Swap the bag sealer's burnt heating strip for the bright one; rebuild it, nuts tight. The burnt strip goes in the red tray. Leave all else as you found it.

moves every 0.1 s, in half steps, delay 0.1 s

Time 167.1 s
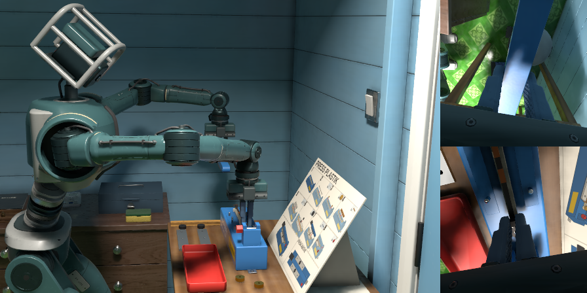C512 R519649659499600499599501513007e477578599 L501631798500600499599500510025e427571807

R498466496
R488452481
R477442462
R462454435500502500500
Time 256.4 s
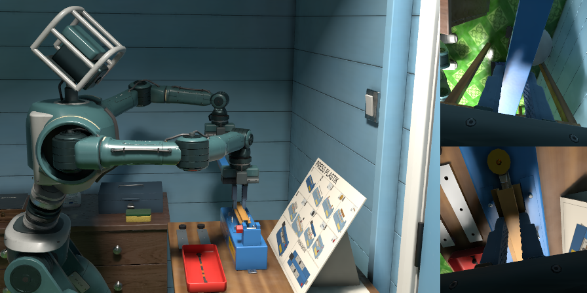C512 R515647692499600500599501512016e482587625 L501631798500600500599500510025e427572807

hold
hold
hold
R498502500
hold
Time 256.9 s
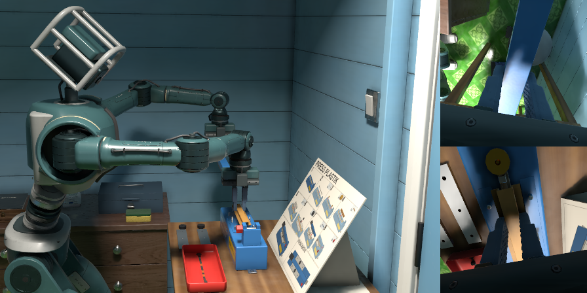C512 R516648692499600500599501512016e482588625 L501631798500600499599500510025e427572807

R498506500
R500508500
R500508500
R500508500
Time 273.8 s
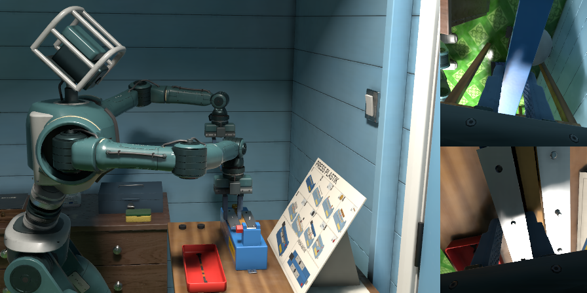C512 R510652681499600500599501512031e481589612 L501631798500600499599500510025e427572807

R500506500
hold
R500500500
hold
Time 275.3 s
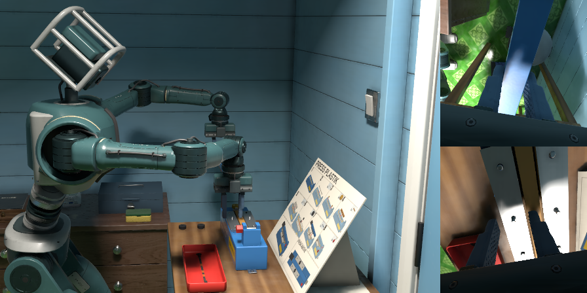C512 R510649681499600500599501512038e481588612 L501631798500600499599500510025e427572807

R435488554
R423506563
R422520567
R422526567
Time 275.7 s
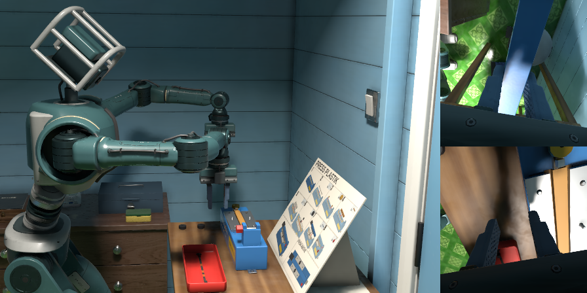C512 R497647692500600500599501512038e482586618 L501631798500600500599500510025e427572807

R422532565
R423538563
R437540554
R446542545
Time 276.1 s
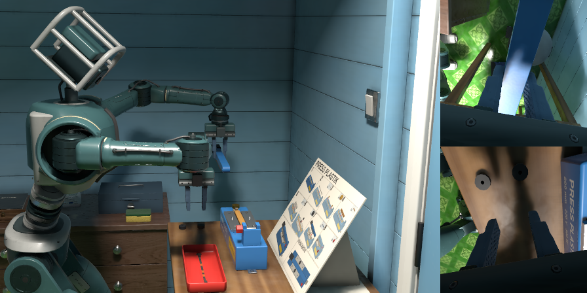C512 R480653706500600499599501512038e482590631 L501631798500600500599500510025e427572807

R461542534
R476538522
R489530511
R496522502
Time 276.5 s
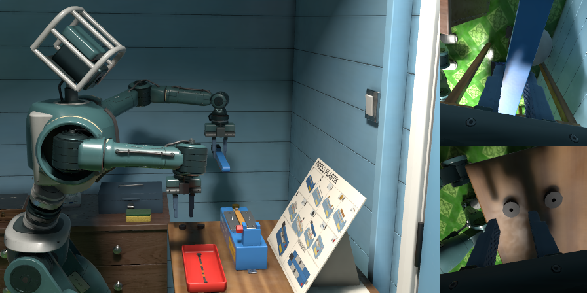C512 R471661714499600499599501512038e480595640 L501631798500600500599500510025e427572807

R500512500
hold
hold
R500512498
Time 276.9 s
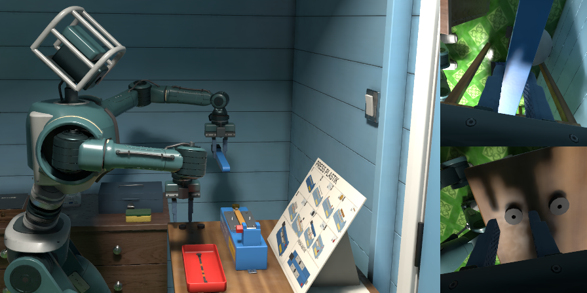C512 R470665714499600500599501512038e480597640 L501631798500600499599500510025e427572807

R500522498
R500524498
R498520500
R500512500
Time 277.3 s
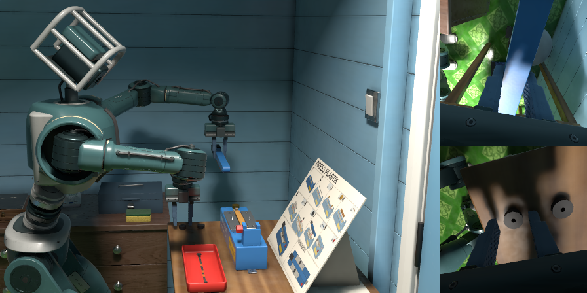C512 R470669714499600500599501512038e480599640 L501631798500600499599500510025e427572807

R500506500
hold
hold
R500498500500500500462
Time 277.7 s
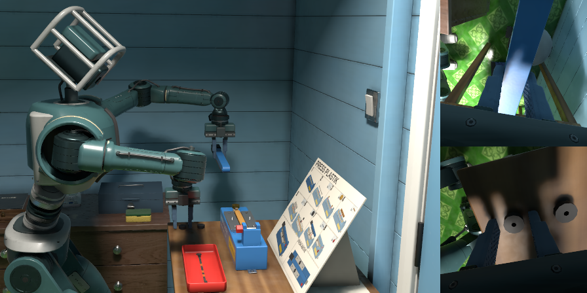C512 R470671714499600500599501512038e480600641 L501631798500600499599500510025e427572807

hold
hold
hold
hold
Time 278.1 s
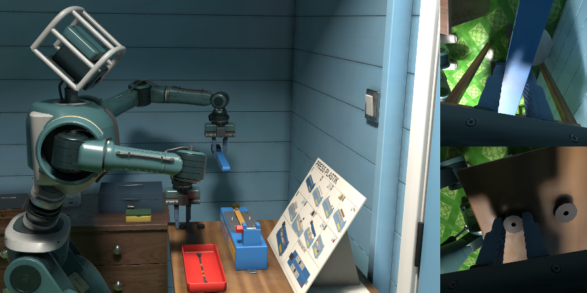C512 R470671714499600500599501512023e480600641 L501631798500600499599500510025e427572807

hold
R502486498
R506470495500492500500
R525452486500468500500
R546440472500442500500
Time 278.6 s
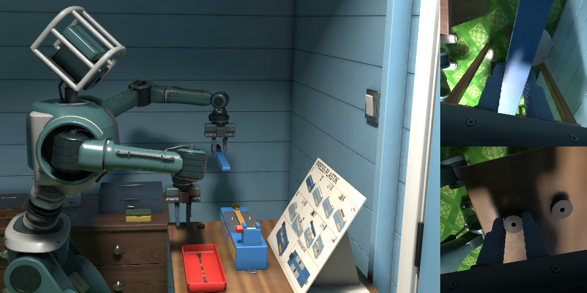C512 R471667714499600500599501515022e480598640 L501631798500600499599500510025e427572807

R565436460500422500500
R574440455500412500500
R582446450498408500500
R582450450498408500500
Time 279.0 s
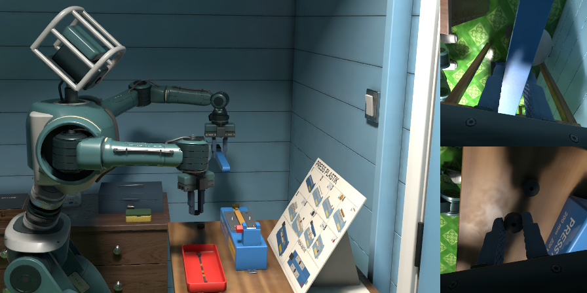C512 R482656707500600500582500557022e482590631 L501631798500600499599500510025e427572807

R586454448500406500500
R586458448500406500500
R588464446498406500500
R586474448498406500500
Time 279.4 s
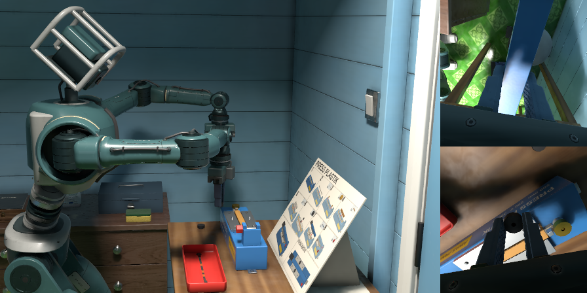C512 R503644695499600500519500598022e482585622 L501631798500600499599500510025e427572807

R578488453500412500500
R569502460500424498500
R548520472500452498500
R527532484500478498500
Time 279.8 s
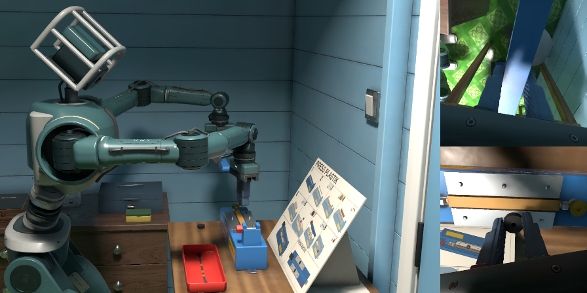C512 R520642685499600500457499590022e482585620 L501631798500600500599500510025e427572807

R511532493500492500500
R504522498
R500510500
hold
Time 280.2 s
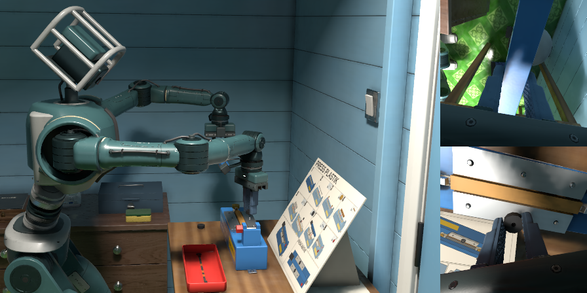C512 R523648683499600500447499585022e482588620 L501631798500600499599500510025e427572807

hold
hold
R498502500498500498500
R498504500
R500504500
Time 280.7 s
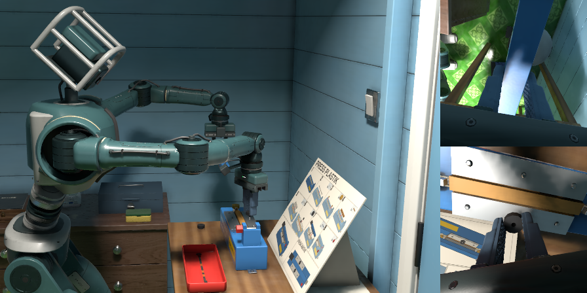C512 R523648683499600500448500585022e482588620 L501631798500600500599500510025e427572807

R500506500
R500508500
R500508500
R500506500
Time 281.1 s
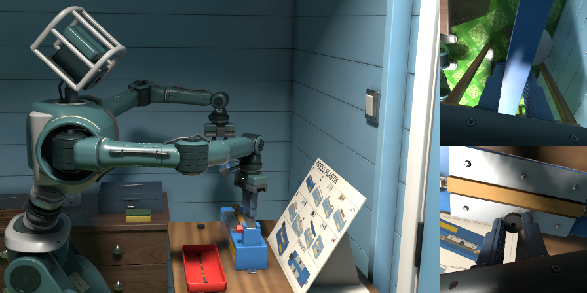C512 R523650683500600499447501585022e482589620 L501631798500600500599500510025e427572807

R500506500
R500506500
R500506500
hold
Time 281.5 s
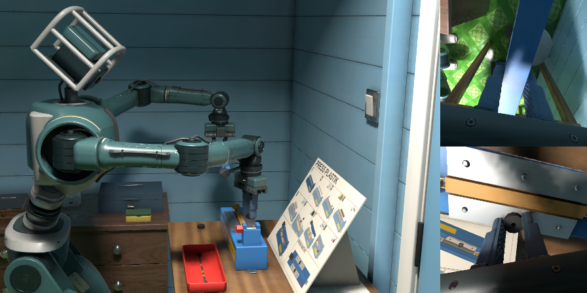C512 R523650683500600499447500585022e482589620 L501631798500600500599500510025e427572807

R500500500
hold
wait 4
R500500500500508500500
R500502500500550500500
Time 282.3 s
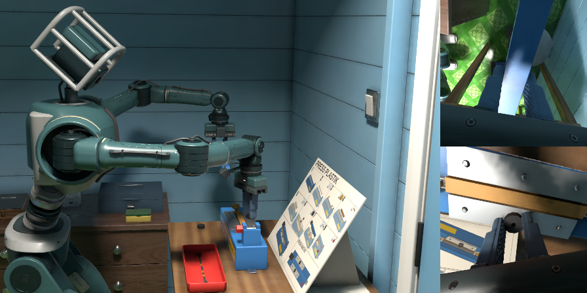C512 R523650683500600499447500585022e482589620 L501631798500600500599500510025e427572807

R500502500502594500500
R500502500502614500500
R500502500500618500500
R500502500500620498500
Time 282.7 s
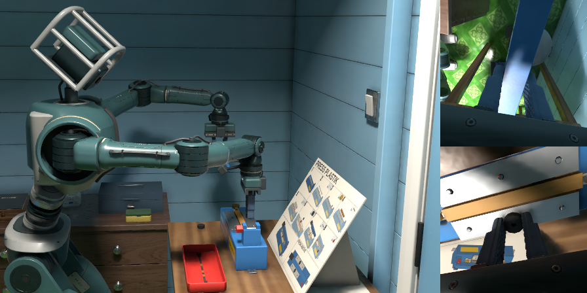C512 R523650683499600499503501600022e482589620 L501631798500600499599500510025e427572807

R500502500502618498500
R500502500502618498500
R500502500500620498500
R500502500500620498500
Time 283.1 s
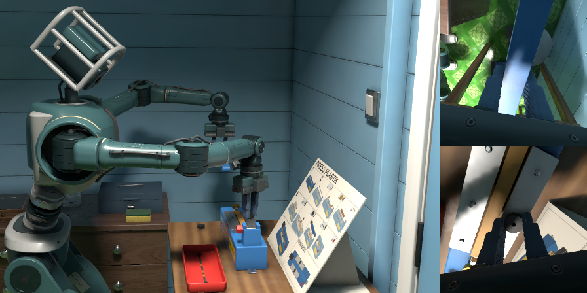C512 R523651683499600499580501560022e482589620 L501631798500600499599500510025e427572807

R500502500502618498500
R500502500502618498500
R500502500500620498500
R500502500500620498500
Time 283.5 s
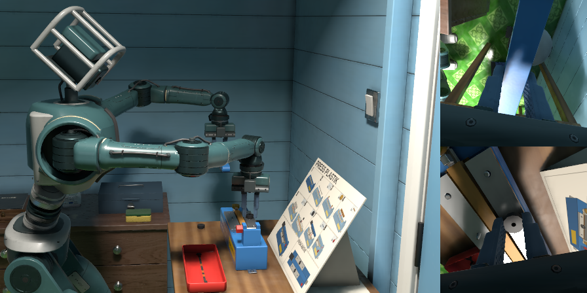C512 R523651683499600499599501487022e482590620 L501631798500600499599500510025e427572807

R500502500500618498500
R500502500500618498500
R500502500500618498500e500492500
R500502500500620498500
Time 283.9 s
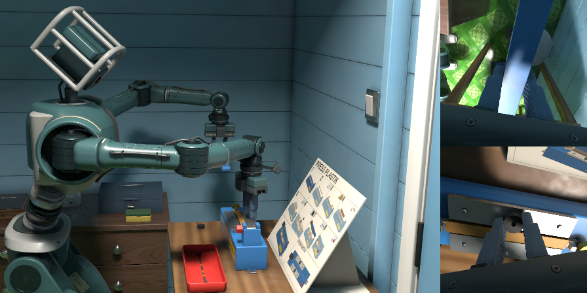C512 R523651683499600499541500409022e482590620 L501631798500600500599500510025e427572807

R500502500500620498500
R500502500500620498500
R500502500500618498500
R500502500500618498500
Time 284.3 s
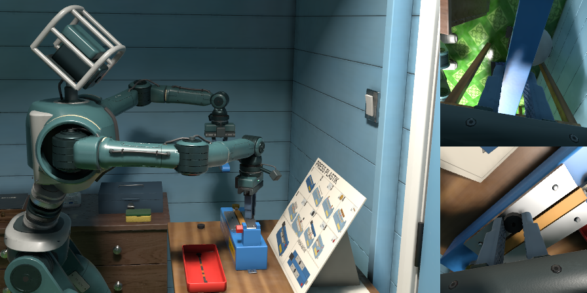C512 R523651683499600499465499406022e482589620 L501631798500600500599500510025e427572807

R500502500500620498500
R498502500502620498500
R498502500502610498500
R500502500500570500500
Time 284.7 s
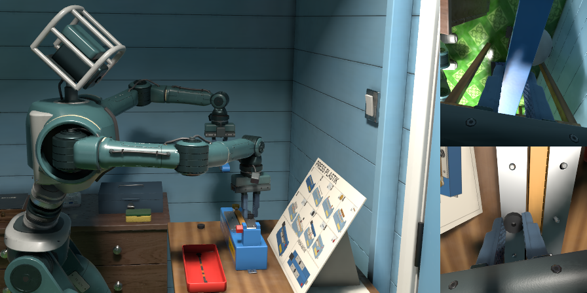C512 R523651683500600499402499479022e482589620 L501631798500600499599500510025e427572807

R500502500500526500500
hold
hold
R500502500500448500511
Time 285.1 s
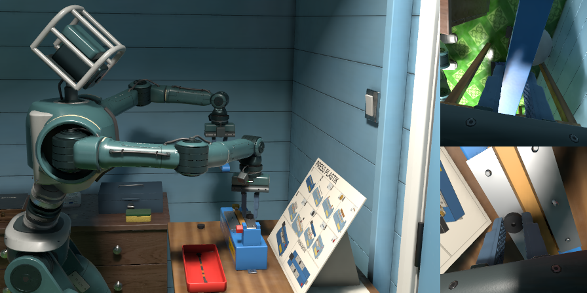C512 R523651683499600499401500511022e482589620 L501631798500600499599500510025e427572807

R500502500500400500500
R500502500500382500500
R500498500500380500500
R500498500498380500500
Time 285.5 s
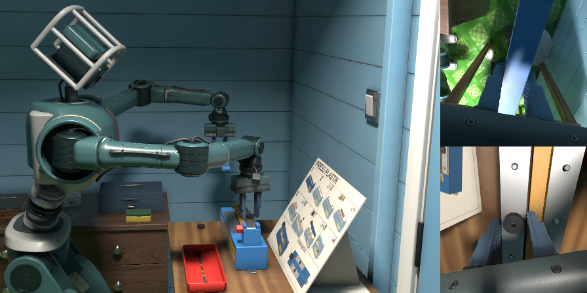C512 R523651683500600499407499464033e482589620 L501631798500600499599500510025e427572807

R500498500498380500500
R500500500500380502500
R500500498500380502500
R500500498500380500500
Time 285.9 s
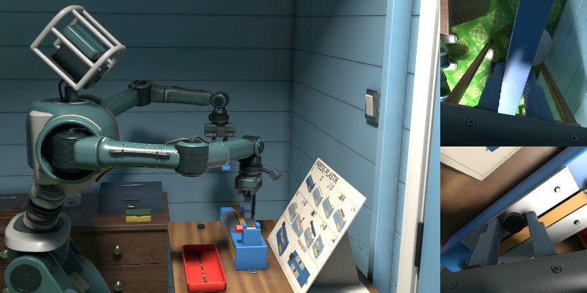C512 R523651683499600499481499402033e482590620 L501631798500600499599500510025e427572807

R500498500500382500500
R500500500500382500500
R500500500500380500500
R500500500498380500500
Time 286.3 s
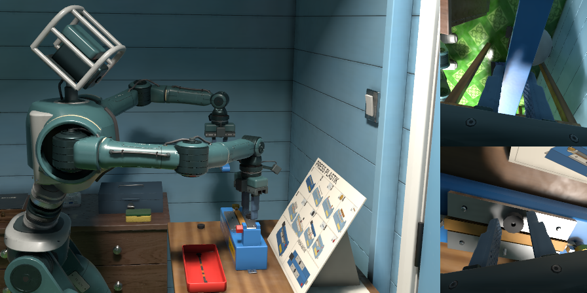C512 R523651683499600500564500423033e482590620 L501631798500600499599500510025e427572807

R500500500498382500500
R500500500500382502500
R500500500500380502500
R500500500500382500500
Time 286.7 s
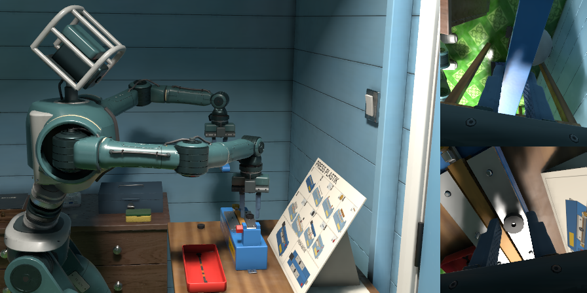C512 R523651683499600499600501502033e482590620 L501631798500600499599500510025e427572807

R498500500500382500500
R500498498498380500500
R500498500498380500500
R500500500500382502500
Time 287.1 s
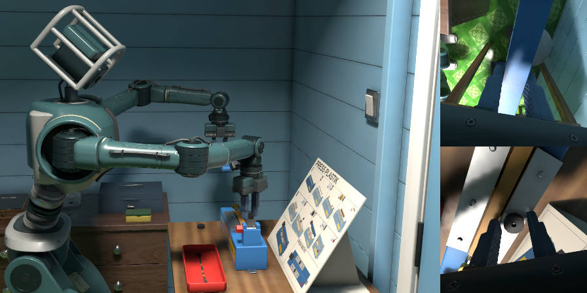C512 R523651683500600499560501580033e482590620 L501631798500600499599500510025e427572807

R500500500500382502500
R500500500500382500500
R500500500500396500467
R500500500498480500500
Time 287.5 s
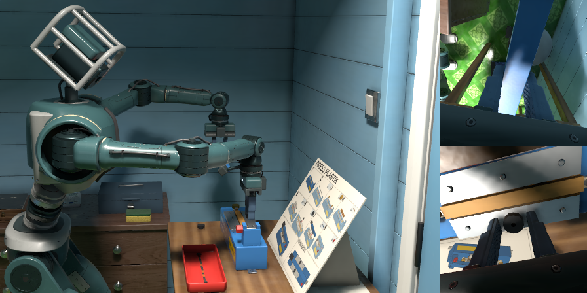C512 R523651683500600500476500597033e482590620 L501631798500600499599500510025e427572807

R500500500500568500500
R498500500500610500500
R498500500500618500500
R500500500500620498500
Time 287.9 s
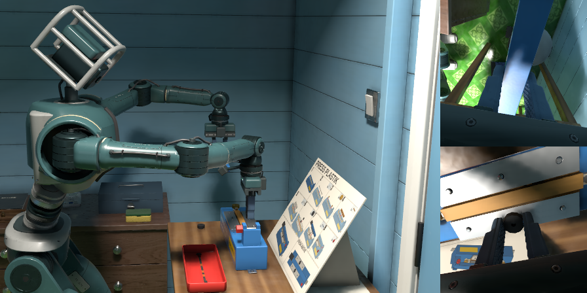C512 R523651683499600500491500600024e482590620 L501631798500600499599500510025e427572807

R500500500500620498500
R500500500502620498500e500496496
R500500500502620498500
R500500500502620498500
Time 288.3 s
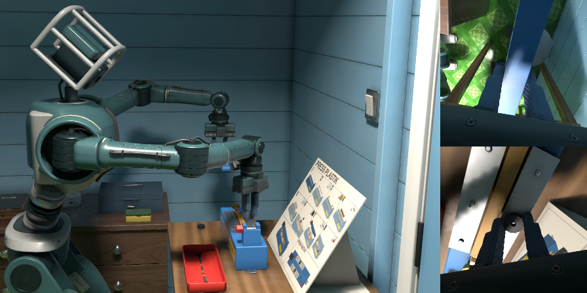C512 R523651683499600499580501560024e482590620 L501631798500600500599500510025e427572807

R500500500502620498500
R500500500500620498500
R500500500500620498500
R500500500500618498500
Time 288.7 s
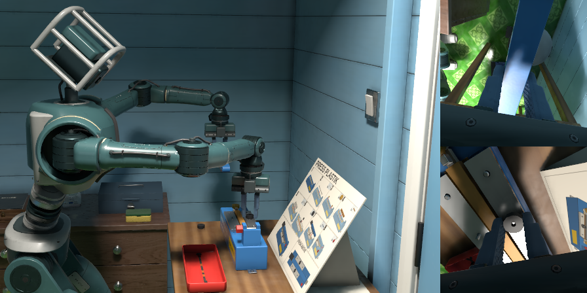C512 R523651683499600499597501475024e482590620 L501631798500600499599500510025e427572807

R500500500500618498500
R500500500500618498500
R500500500500618498500
R500500500500620498500e500490498
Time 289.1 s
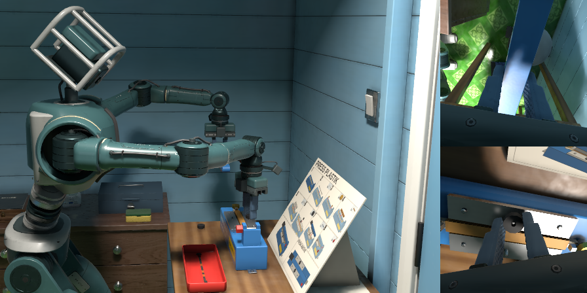C512 R523651683499600500542500409024e482590620 L501631798500600500599500510025e427572807

R500500500500620498500
R500500500500618498500
R500500500500620498500
R500500500500620500500
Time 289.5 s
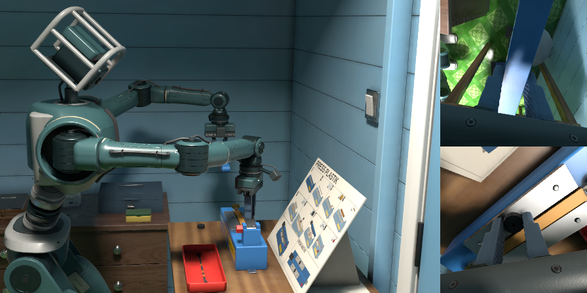C512 R523651683499600500455499410024e482589620 L501631798500600499599500510025e427572807

R500500500500620500500
R500500500500618500500
R500500500500612498500
R500500500500570498500
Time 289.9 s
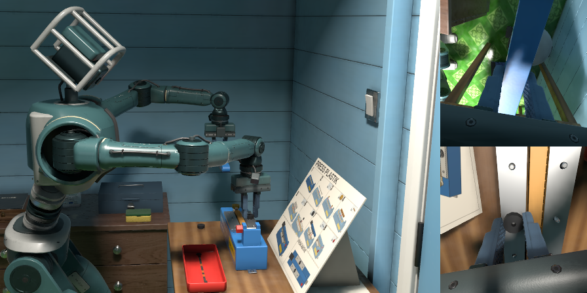C512 R523651683499600499405499469024e482589621 L501631798500600500599500510025e427572807

hold
hold
hold
R500500500500450500510
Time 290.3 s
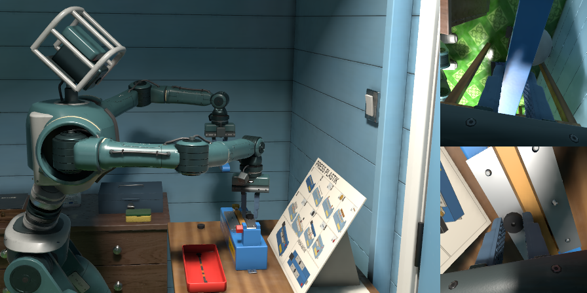C512 R523651683499600499401499510024e482589621 L501631798500600500599500510025e427572807

R500500500500400500509
R500500500500384500500
R500500498500382500500
R500500498500380500500
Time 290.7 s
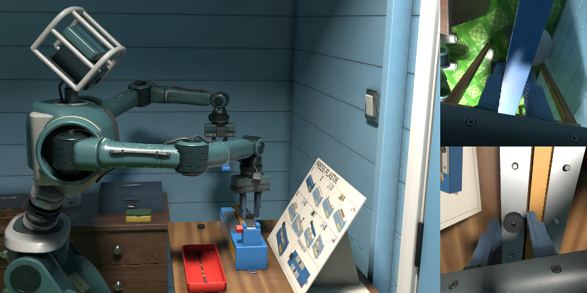C512 R523651683499600499411499454033e482589621 L501631798500600499599500510025e427572807

R500500500500380500500
R500500500500382500500
R500500500500382502500
R500498500498380502500
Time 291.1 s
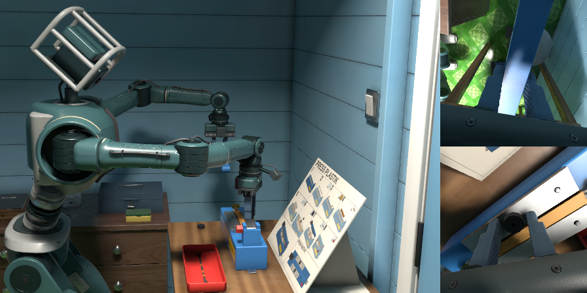C512 R523651683500600499470499405033e482589620 L501631798500600500599500510025e427572807

R500498500498382500500
R500500500500382500500
R500500500500380500500
R500500500500382500500
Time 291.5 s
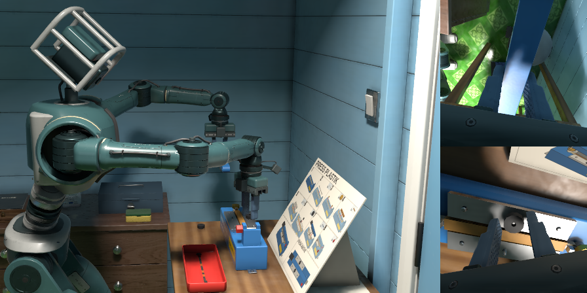C512 R523651683499600499565500424033e482590620 L501631798500600499599500510025e427572807

R500500500500380502500
R498500498500380502500
R498500500500380500500
R500500500500382500500
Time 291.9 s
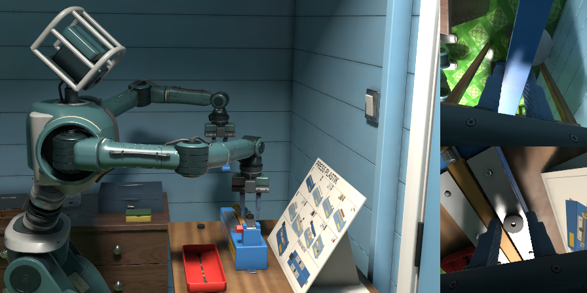C512 R523651683499600499600501503033e482590620 L501631798500600499599500510025e427572807

R500500500498382500500
R500500500498380502500
R500500500498380502500
R500500500500382500500
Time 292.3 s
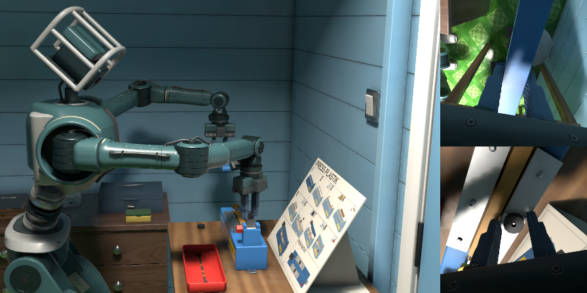C512 R523651683500600499569501572033e482590620 L501631798500600499599500510025e427572807

R500500500500382500500
R500498498500380502500
R500498500500396502467
R500500500500480500500
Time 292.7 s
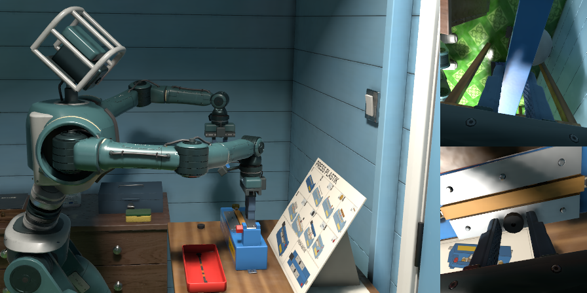C512 R523651683499600499476500597033e482590620 L501631798500600499599500510025e427572807

R500502500500570498500
R500500500500610498500
R500500500500618500500e500492502
R500500500500620500500
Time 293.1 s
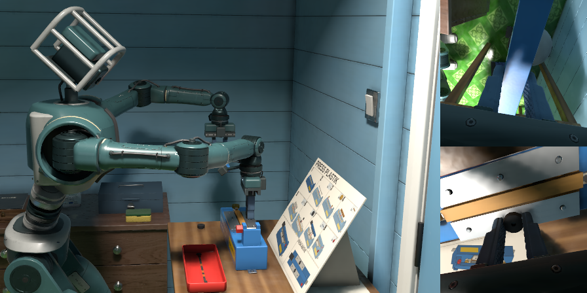C512 R523651683500600499503501600022e482590620 L501631798500600500599500510025e427572807

R500500500500620500500
R500500500502618498500
R500500500502618498500
R500500500500620498500
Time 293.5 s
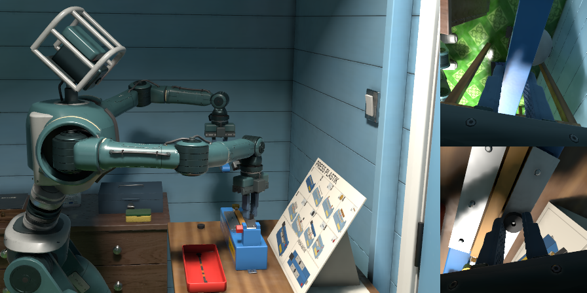C512 R523651683499600499579501561022e482589620 L501631798500600499599500510025e427572807

R500500500500620498500
R500500500500618498500
R500500500500618498500
R500500500500618498500
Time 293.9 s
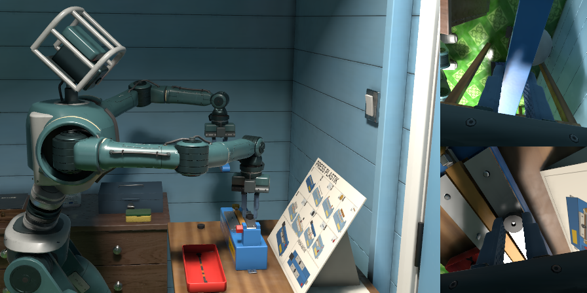C512 R523651683499600499599501486022e482589621 L501631798500600500599500510025e427572807

R500500500500620498500
R500500500500620496500
R500500500500618496500
R500500500500618498500
